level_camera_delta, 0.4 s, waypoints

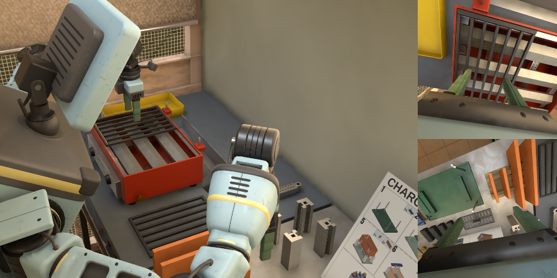R 88 702 776, 0 100 0, -37 0 93, 110. L -236 783 1427, 0 100 0, 45 0 -89, 70. Base. Camera 943, 0 53 85, 100 0 0

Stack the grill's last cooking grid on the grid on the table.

R500500500 L500537501500500499500 B500500500
